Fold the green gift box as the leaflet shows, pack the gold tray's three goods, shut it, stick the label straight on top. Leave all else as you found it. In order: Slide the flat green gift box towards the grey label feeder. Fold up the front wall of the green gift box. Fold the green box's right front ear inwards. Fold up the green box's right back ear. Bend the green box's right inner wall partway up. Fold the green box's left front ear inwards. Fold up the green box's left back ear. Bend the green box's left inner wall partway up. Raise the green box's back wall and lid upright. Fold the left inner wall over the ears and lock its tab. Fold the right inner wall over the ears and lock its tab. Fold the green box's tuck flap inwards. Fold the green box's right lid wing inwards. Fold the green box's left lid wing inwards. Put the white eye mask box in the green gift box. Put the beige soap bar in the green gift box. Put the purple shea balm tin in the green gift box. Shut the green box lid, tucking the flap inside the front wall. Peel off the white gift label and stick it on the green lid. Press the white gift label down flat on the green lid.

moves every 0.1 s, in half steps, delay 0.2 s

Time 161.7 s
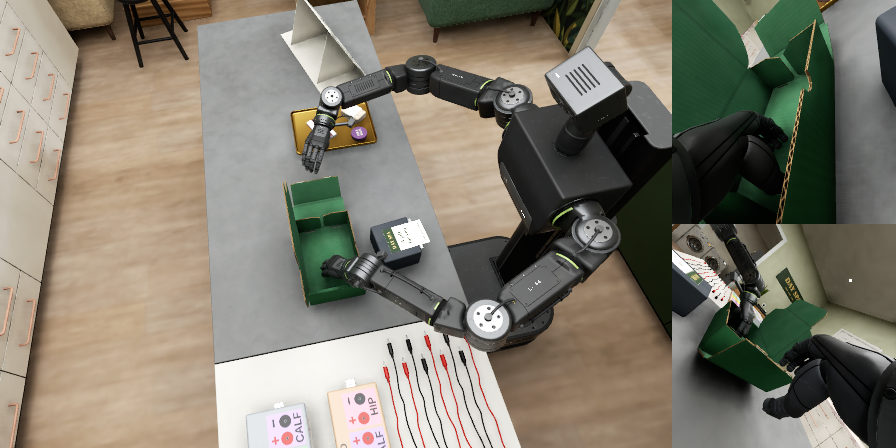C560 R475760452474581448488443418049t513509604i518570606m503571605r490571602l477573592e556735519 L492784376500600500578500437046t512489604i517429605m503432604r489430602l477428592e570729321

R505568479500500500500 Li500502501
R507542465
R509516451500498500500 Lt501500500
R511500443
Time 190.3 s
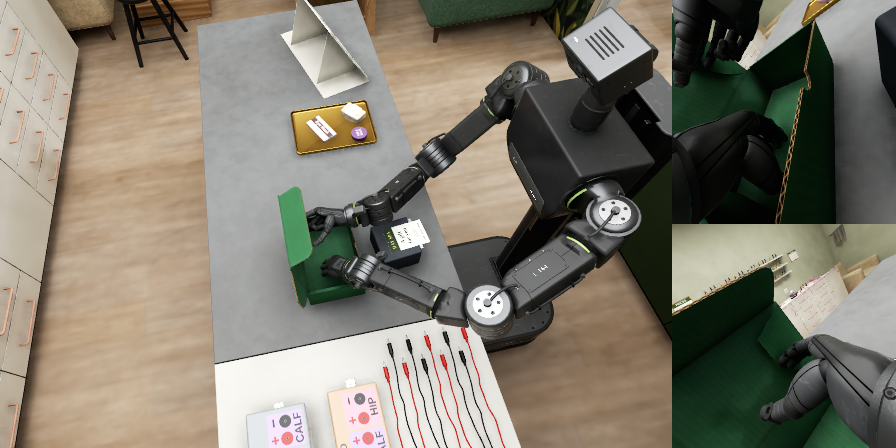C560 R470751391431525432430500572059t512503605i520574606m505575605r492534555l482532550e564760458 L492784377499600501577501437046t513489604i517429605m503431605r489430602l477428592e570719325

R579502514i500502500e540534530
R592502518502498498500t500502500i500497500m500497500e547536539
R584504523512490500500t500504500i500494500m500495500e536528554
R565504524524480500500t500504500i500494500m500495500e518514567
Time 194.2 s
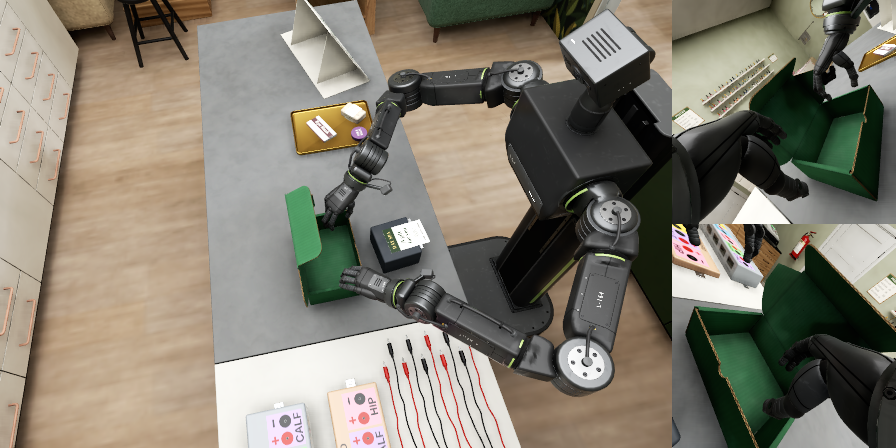C560 R492755403489599491423486437048t512509605i520569605m505570605r492534556l482533550e542723492 L504744353465591521579541454064t512499605i518422605m504423605r489428602l477424591e602706295

Li501495499r501517463l503529459
Lr501504479
Lm500498500l499498486
Ll501499497
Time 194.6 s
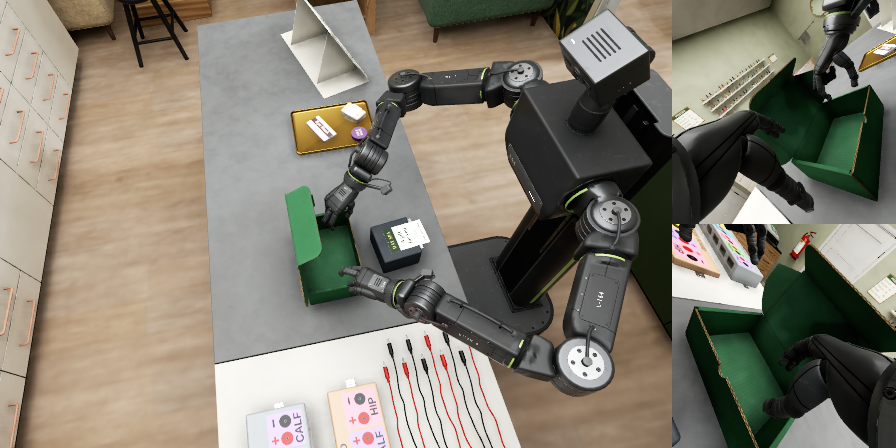C560 R492755403489599491423486437048t512509605i520569605m505570605r492534556l482533550e542723492 L504744353465591521579541454081t512510603i520412605m506412605r491466560l482469559e602706295

Lr500500499l501499497
Ll501500498
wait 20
R488524496e500506490
R475552490e499514480
R473584490503500494500
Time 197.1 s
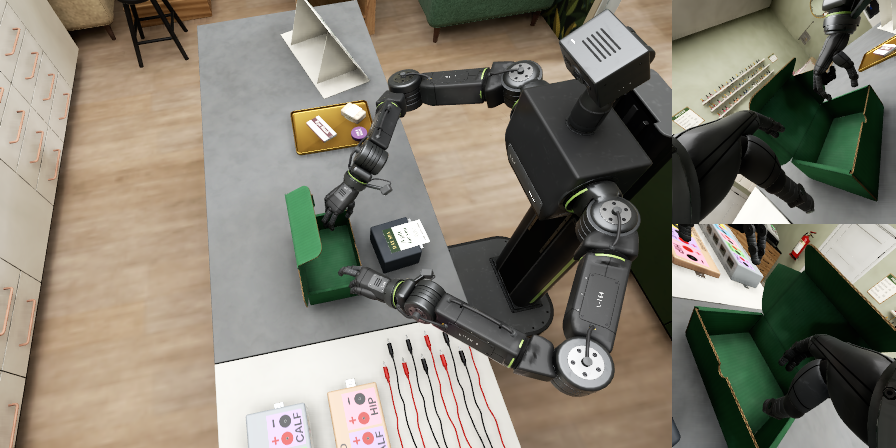C560 R492755403489599491423486437048t512509605i520569605m505570605r492534556l482533550e542723492 L504744353465591521579541454081t512510603i520411604m506410606r492467556l482467550e602706295

R479602491508500489500
R489616494513500484500
R494618497515502482500
R498598500
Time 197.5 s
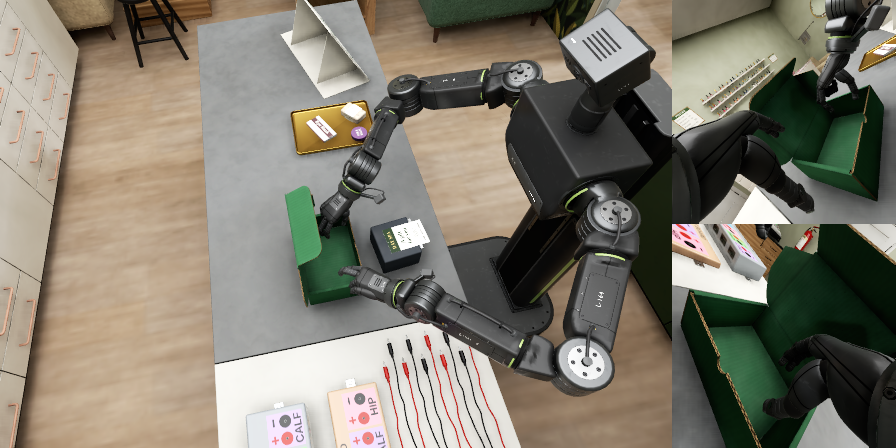C560 R488766401492599493423489437048t512509605i520569605m505570605r492534556l482533550e542726488 L504744353465591521579541454081t512510603i520411604m506410606r492467556l482467550e602706295

R502570500
R502546500502500498500
R504534503
R502522502
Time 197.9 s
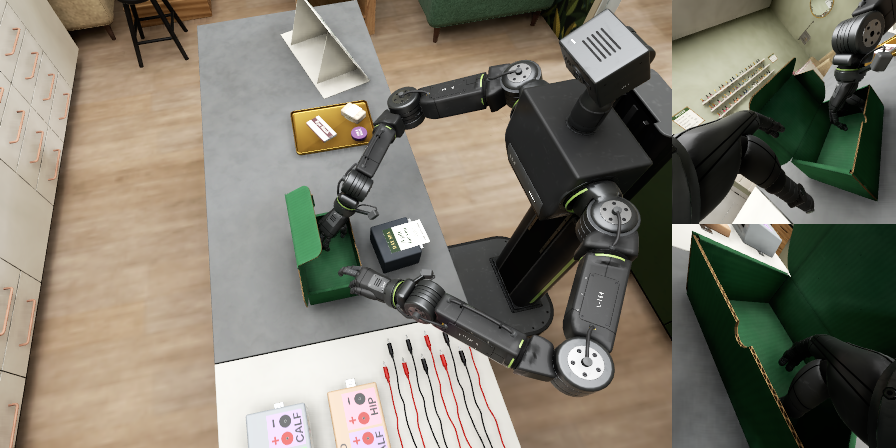C560 R487782401500600499422499437048t512509605i520569605m505570605r492534556l482533550e543732482 L504744352465591521579541454081t512510603i520411604m506410606r492467556l482467550e602706295

hold
hold
hold
Rm501499501
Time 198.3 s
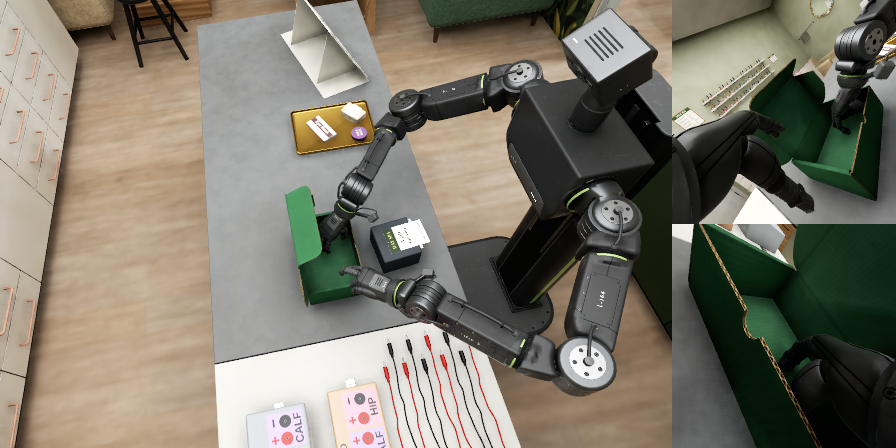C560 R488785401500600500422500437048t512509604i520569605m505570605r492534556l482533550e543733480 L505744353465591521578541454081t512510603i520411604m506410606r492467556l482467550e602706295

R502518502500500500500
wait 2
Ri501502501
Rt501501501
hold
Rm501500501 L498498500510494501500t500491501i500507501m500505500
Rt501501500i500503500 L496492497532480501500i500513501m500511500
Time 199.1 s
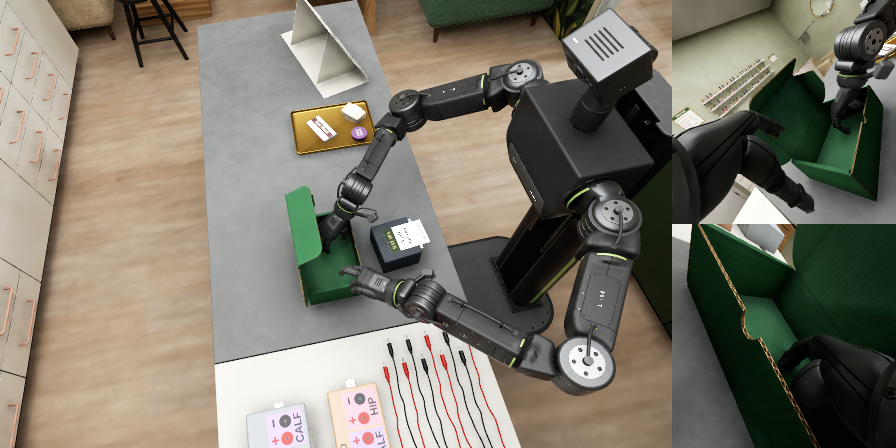C560 R487784401500600499422499437048t513508605i520568606m505569605r492534556l482533550e543733480 L505744353465591521578541454081t512510603i520411604m506410606r492467556l482467550e602706295

L494488497552466502500t500492501m500511500
Rt500502500m500501501 L494486497566458502500t500495500i500504500m500505500
Ri500504500 L494488497573454501500t500495500i500502500m500505500
L494490497575454501500t500491501i500504501r500499499l500500499
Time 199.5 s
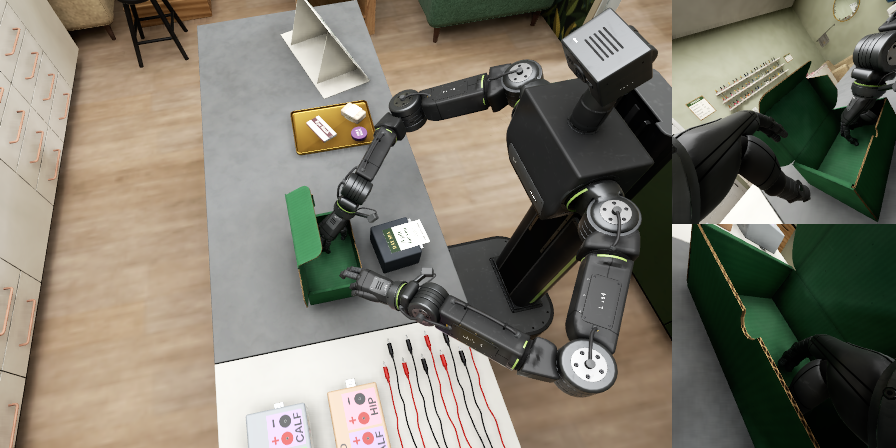C560 R487784401500600499422499437048t513508605i520568606m506569605r492534556l482533550e543733480 L504743353461586532583548470067t512501604i520423605m505421606r492467556l482467550e603709294

Rt501502500 L491492493577452501500t500498500i500501500m500501500r500499500
L484496485577452500500m500501500
L472508473578452496500
L455526461576454491500
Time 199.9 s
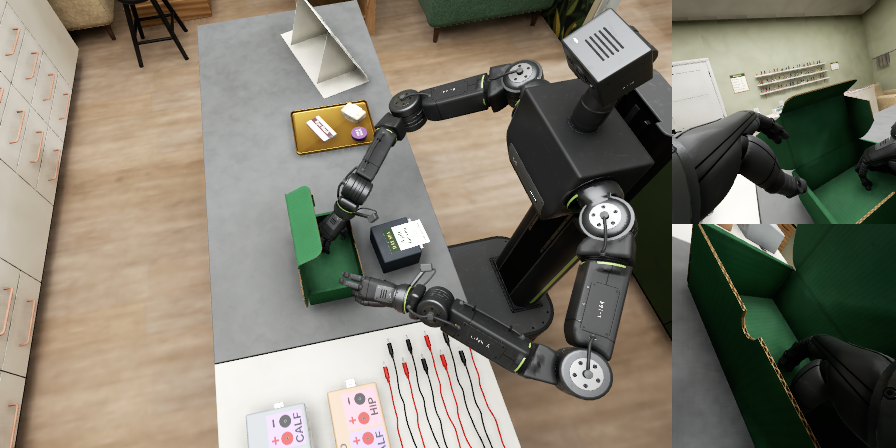C560 R487784401500600500422500437049t512508604i520570606m505569605r492534556l482533550e543733480 L503740353450569553585552512058t512495605i520425606m505424606r492466555l482467550e608723295

L444540453577454487500
Rt501503500 L437548448577456485500
Ri500501499 L433550449575456483500
L430550453571460484500
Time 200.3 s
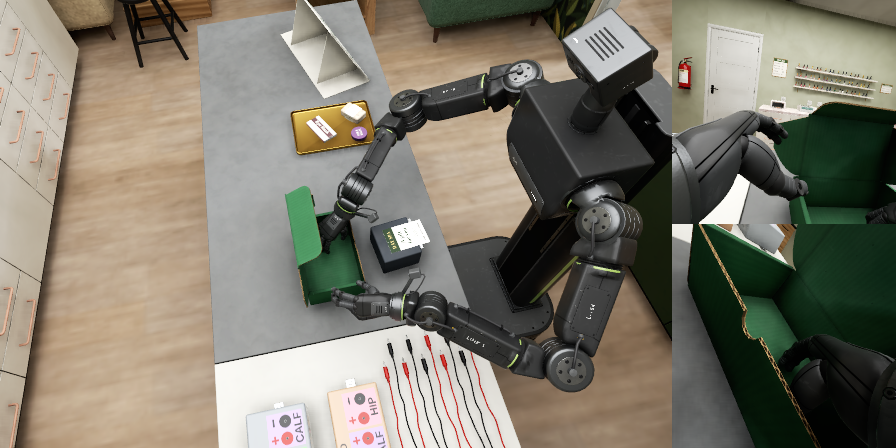C560 R487784401500600500422499437049t512508604i520571606m505569605r492534556l482533550e543733480 L496743348439547564579535551060t512497604i520424605m505424606r492466556l482467550e610741303

L426544467559466487500
Ri500499501 L419534486538478492500
Rt501504501i500498501m501502502 L422522510519488495500e433506555
L438512535
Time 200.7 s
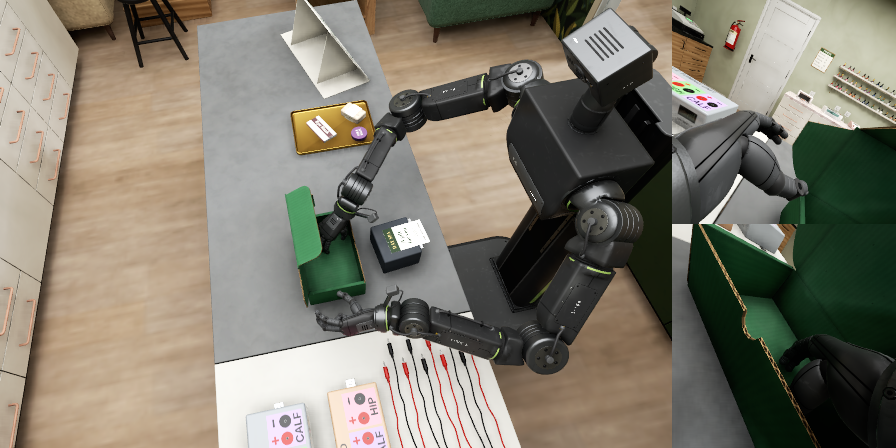C560 R487785401500600500422499437050t512508604i520571605m505569605r492534556l482533550e543733480 L485749340429528564568505573060t512497604i520424605m505424606r492466556l482467550e605752315

L462506551
L492502553500496500500
Rt501504500 L517500547500492500500
L538498540500488500500
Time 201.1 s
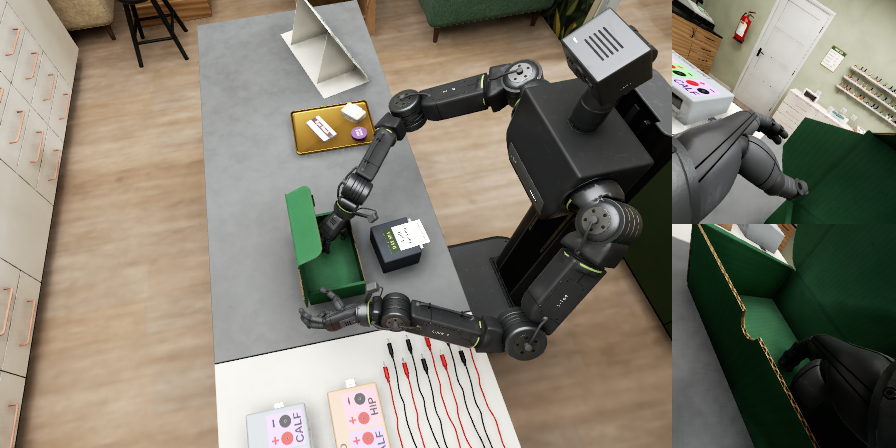C560 R487784401500600500422500437048t513508605i520570606m505569605r492534556l482533550e543733480 L475751345427526563565501576060t512497604i520424605m505424606r492466556l482467550e596754323

Rt501504500 L551498538500484500500
Rm500503501 L555498541500480500500
L549498550500476500500e533552576
Rt501505500 L542496559500476500500i500504500e524544581
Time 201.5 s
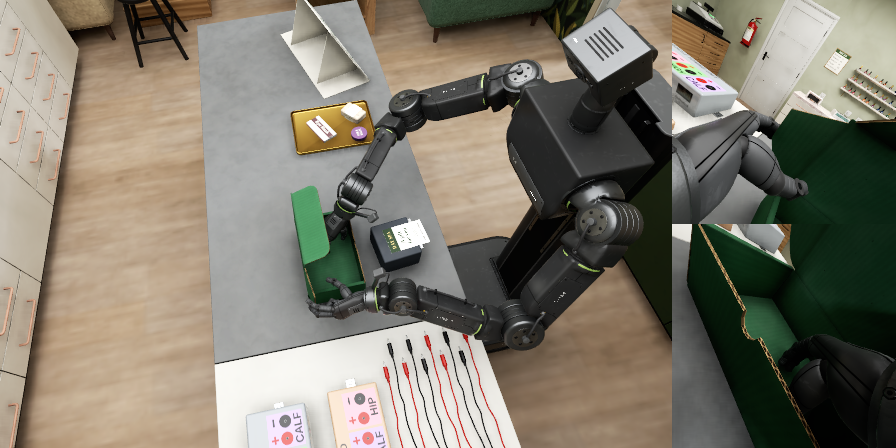C560 R487784401500600500422499437048t513508605i520570606m505569605r492534556l482533550e543733480 L481751351423526558560500580061t512497604i520422605m505424606r492466556l482467550e599760331

L531496565500476500500e513534577
L520498570500476500500i500504500e501522571
Ri500499499 L509498572500480502500e489512559
L497498574500484502500m500503500e479502545
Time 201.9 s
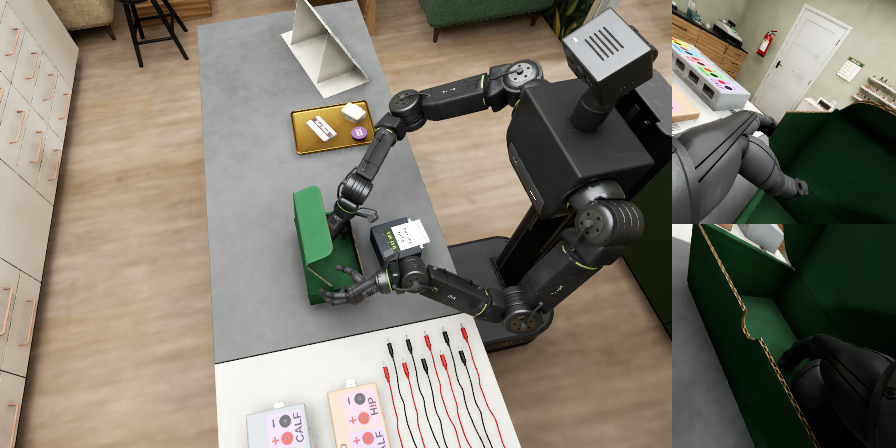C560 R487784401500600500422500437048t513509605i520570606m505570605r492534556l482533550e543733480 L487751359416526547549500587062t512497604i520423605m505422606r492466556l482467550e604768342

L485498575500490502500i501504501m500503499e469494532
Ri500501500 L473498571500494500500e458484522
L464500563500496500500m500501500e449478515
L455502554500496500500i500505500m500499500e444470510
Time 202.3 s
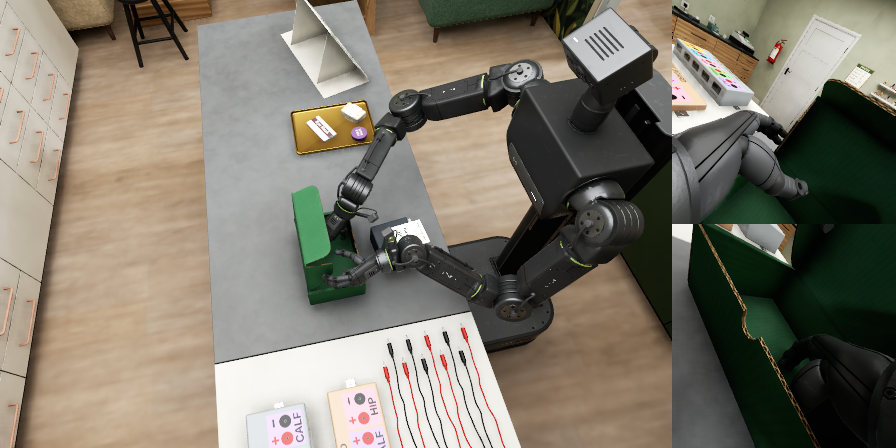C560 R487784401500600500422500437048t513509605i520569605m505570605r492534556l482533550e543733480 L487751370412525539541500591060t512497604i520423605m505425605r492466556l482467550e602769350

L447504543500496500500i500505500e438466507
L439504529500496500500m500499500e438462507
L439504517e444464512
L445502506
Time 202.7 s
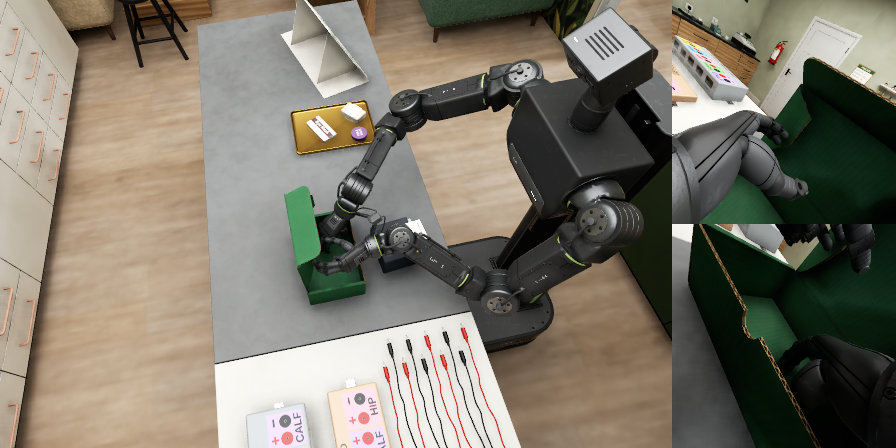C560 R487784401500600500422500437048t513509605i520570605m505570605r492534556l482533550e543733480 L480751378411525537538500592059t512497604i520426605m505425605r492466556l482467550e593765353

L457500502i499501500
L474500498
Li500499500
Rt501504499 L494502499i500498500
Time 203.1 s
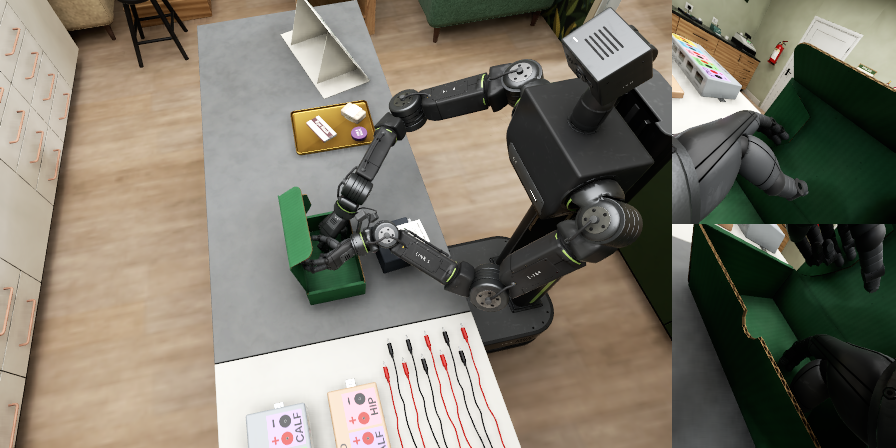C560 R487784401500600500422500437048t513509605i520570605m505570605r492534556l482533550e543733480 L472751379410525536537500593058t512497604i520428605m505425605r492466556l482467550e586760354

hold
R502518502 Li500497500
Rt501504500
Li500496500
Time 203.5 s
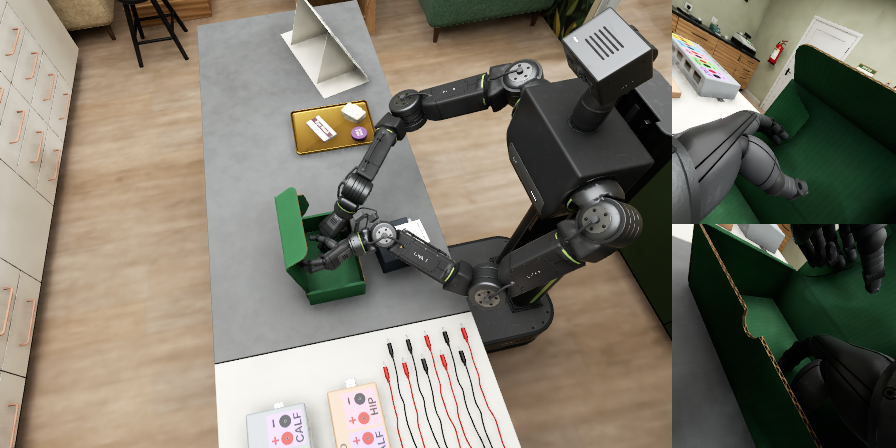C560 R487785401499600500422499437048t513509604i520570605m505570605r492534556l482533550e543733480 L471751379410525536538500593058t512497604i520427605m505425605r492466556l482467550e585759355

Rt501504501
Rm500501502 L510500501i500496500
L533500507i500496500
L561500513
L584500519i500497500e554536488
